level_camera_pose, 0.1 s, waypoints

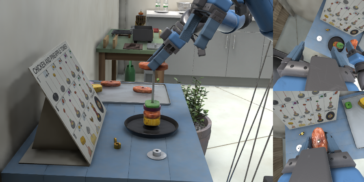R 61 247 1102, -65 76 2, 3 0 100, 55. L 149 136 902, -45 88 -11, -24 0 97, 94. Base. Camera 474, 1 30 96, 100 -3 0
R515562525435576502503500600055 L537534475455588489476500597094 B500500500

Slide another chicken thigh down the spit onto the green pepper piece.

R515565525436577502503500600053 L537534476 B501500500
